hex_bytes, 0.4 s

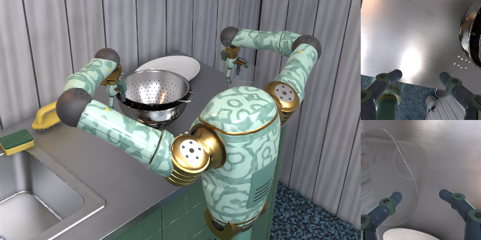R 190 1001 1643, 14 97 19, -57 24 -79, 36, tips 0 -24 96, 0 23 97. L -164 914 1345, 11 97 23, 41 -25 87, 36, tips 0 23 96, 0 -23 96. Camera 1156, 1 58 81, 100 -1 0

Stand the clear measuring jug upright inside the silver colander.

7F67F4976800800800C1580083D8018007B77FA800800800800800800917800800800800800800
